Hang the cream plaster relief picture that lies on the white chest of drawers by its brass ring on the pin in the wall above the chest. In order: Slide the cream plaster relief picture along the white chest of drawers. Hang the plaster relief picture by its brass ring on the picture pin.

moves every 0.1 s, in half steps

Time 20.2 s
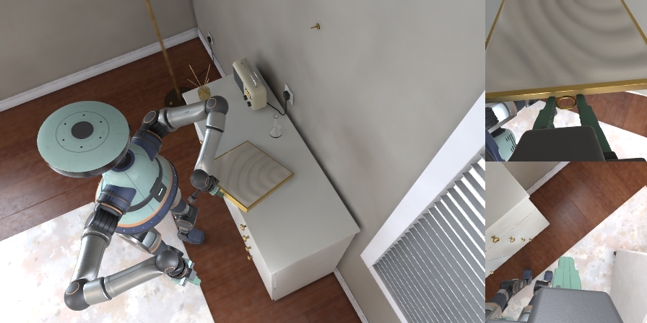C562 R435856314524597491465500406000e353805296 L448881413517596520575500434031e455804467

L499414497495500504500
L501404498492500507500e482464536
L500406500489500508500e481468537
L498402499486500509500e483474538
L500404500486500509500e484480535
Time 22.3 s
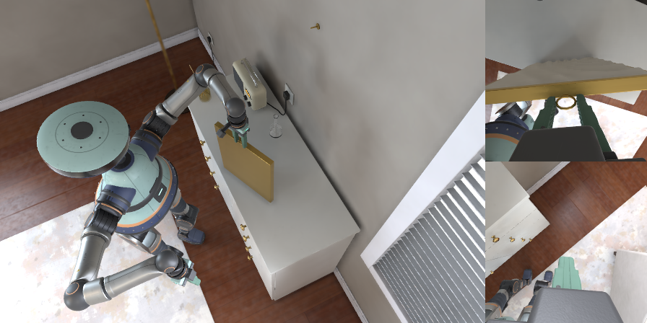C562 R434856314524597491465500406000e353805296 L475834443500600500575500433031e444799503

L509506509
L516504517
L518494518e494494504
L515484514500498500500e487480498
L508474506500492500500e488476494
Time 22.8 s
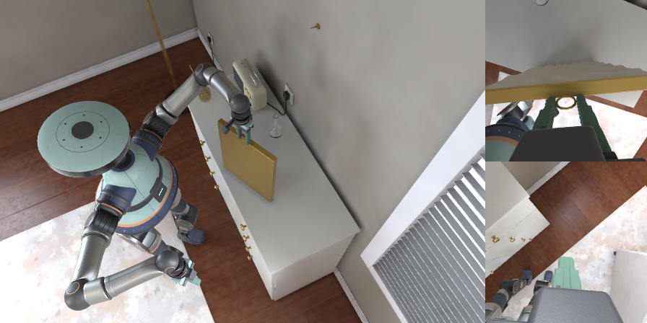C562 R435856314524597491465500406000e353805296 L478833447499600500575500434031e443798503

L504468502501482498500e488474489
L506472501501468498500e488474489
L511478501498452499500e489478490
L515488501498434499500e493484492
L516494504500418500500e494488490
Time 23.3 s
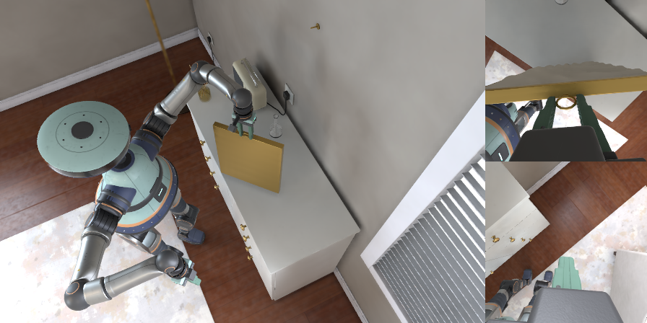C562 R435856314524597491465500406000e353805296 L481827448500600500594500466031e440792501

L519496503500408500500e495488488
L523496503500406500500e496488487
L527496505500402500500e497486485
L526496507500402500500e501490485
L528496507500400500500e503496486
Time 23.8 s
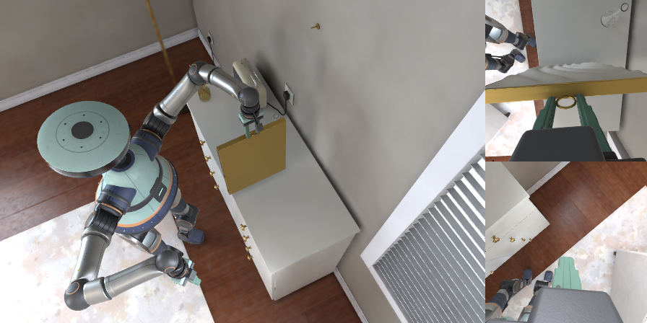C562 R435856314524597491465500406000e353805296 L487827449500600500585500553031e439789497

L527496509500400500500e504496484
L525496508500402500500e499492484
L521496506500402500500e499490484
L520498506500406500500e499492484
L517502506500414500500e497494487
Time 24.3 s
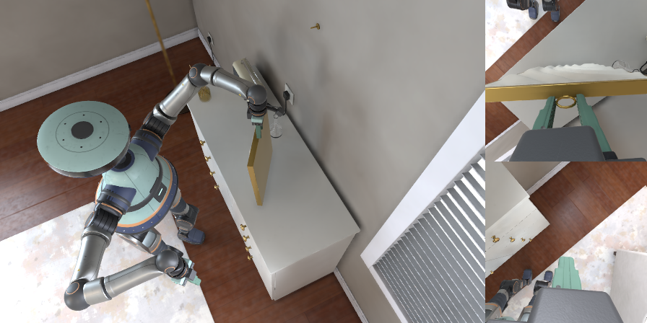C562 R435856314524597491465500406000e353805296 L494828451500600500508500600031e440788493

L513504505500426500500e502500492
L510506503500444500500e507508499
L508508502500462500500
L505510503500476500500
L505510503504490493500
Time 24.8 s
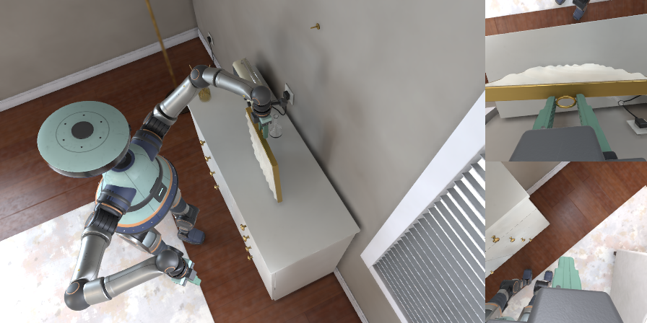C562 R435856314524597491465500406000e353805296 L497831452500600500460500592031e441789492

L507510504506498485500e495502518
L509506505511500474500e491502527
L511504505515500467500e487502529
L512502506517500462500e488502528
L512502506518500460500e492506525
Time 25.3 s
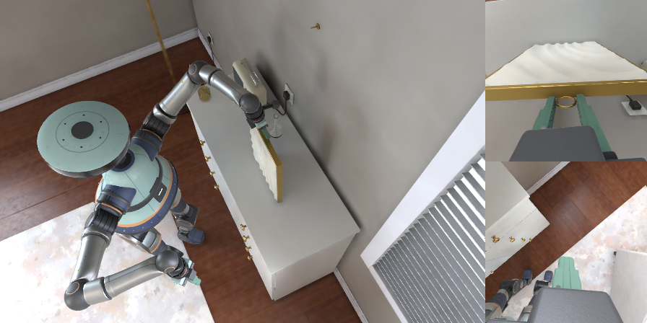C562 R435856314524597491465500406000e353805296 L500833454525596511459500591031e439789499

L509502505516502464500e493506519
L505504503514502473500e496506512
L502504501507502486500
hold
L500504500502500501500
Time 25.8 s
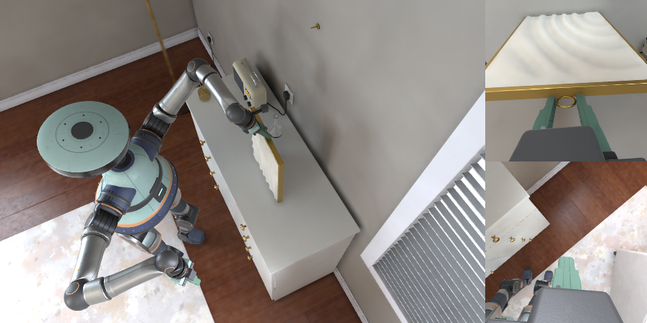C562 R434856314524597491465500406000e353805296 L502833454546587520459501591031e437790502

hold
L500502500
L500498500500500500500
hold
hold
hold
L498496499
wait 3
L500496500500500500514
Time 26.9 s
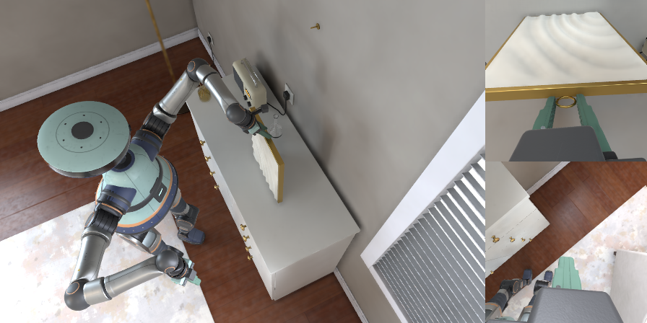C562 R435856314524597491465500406000e353805296 L502833454546587520459500591031e437790502

L500500500
hold
hold
hold
hold
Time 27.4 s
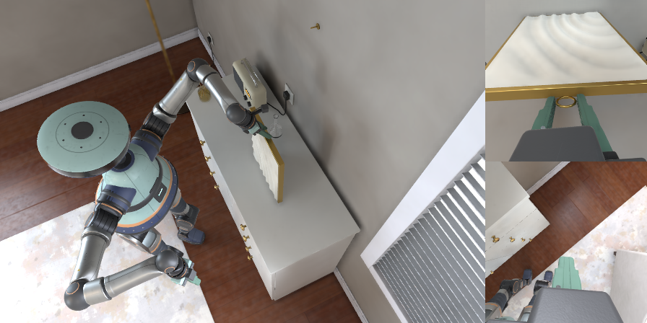C562 R435856314524597491465500406000e353805296 L502833454546587520459501591037e437790502

hold
hold
hold
L500500500503500495500
L500498500505500489500
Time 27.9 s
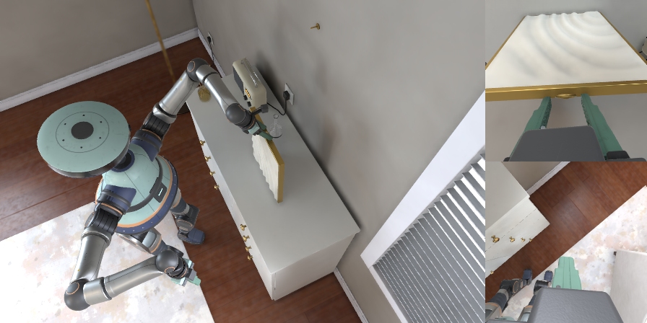C562 R435856314524597491465500406000e353805296 L502833454547586521459500591045e437790502

L500496500511500479500e498500504
L498494499517500462500e500504504
L496494500523500451500
L492492498527500444500
L493494496527498442500
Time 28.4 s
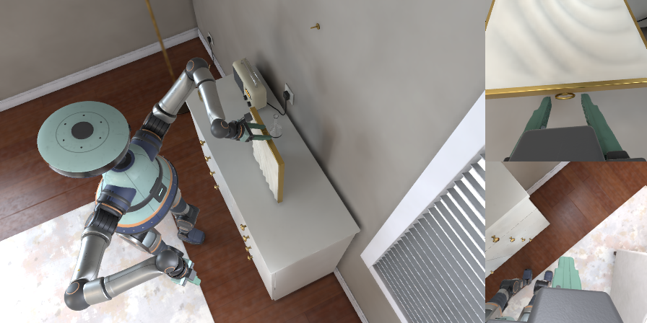C562 R434856314524597491465500406000e353805296 L501832454574558533459500591045e436789502

L495498497527498439500
L498502499525500443500
L500502500524500449500
L500502500518500460500e520498443
L499500497512500472500
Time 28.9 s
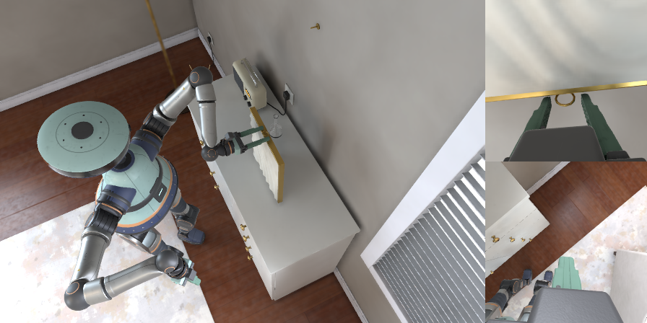C562 R435856314524597491465500406000e353805296 L500832454591507541459500591045e441787488

L500500500506500485500e504496471
hold
L500498500
hold
hold
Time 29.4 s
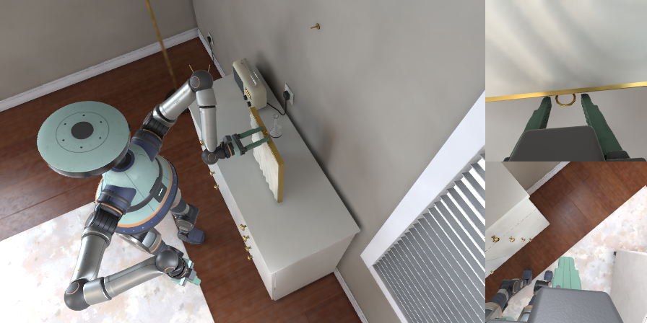C562 R434856314524597491465500406000e353805296 L500831453591500541459501591045e442787484

L504502502
L509504505502502501500
L511506505502504501500
L511506505500504500500
L507506504498504499500
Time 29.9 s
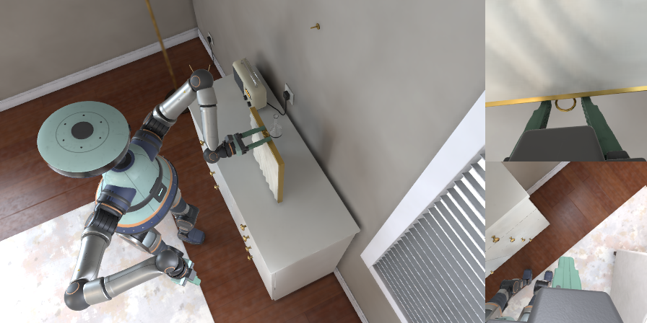C562 R435856314524597491465500406000e353805296 L502832454592500539461500592045e442787486

L504506502500502500460
L500504500500502500460
L500504500500502500460
L500504500501500503466
hold
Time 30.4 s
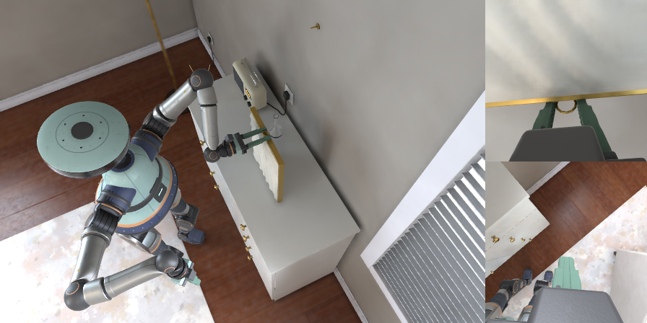C562 R434856314524597491465500406000e353805296 L502833454593500538462500593031e442787486

L504500502
L511494505
L514486507500500500500
L511476505
L505462503
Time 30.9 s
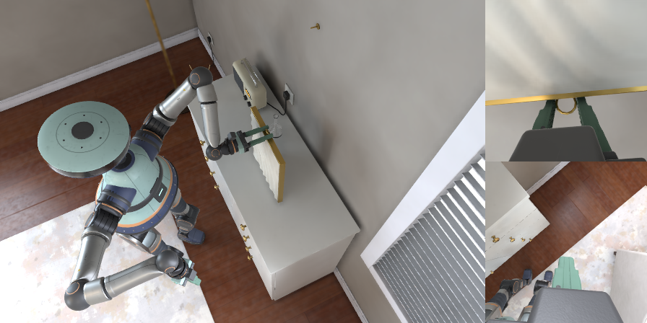C562 R435856314524597491465500406000e353805296 L505831456593501538462500593031e441787489

L502444501
L504424502e472486533
L508406506e481504551
L515396514e484512557
L519392523e488520554
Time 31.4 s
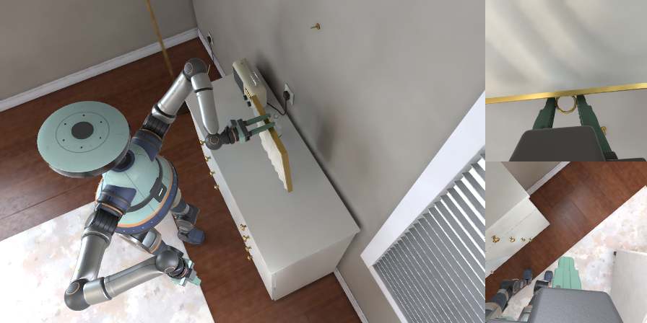C562 R435856314524597491465500406000e353805296 L507810458592501538462500592031e435786500

L520394531502498496500e491526549
L521396538e494526542
L525394544e491518536
L525394551499500497500e490514529
L530396556499498497500e492512520
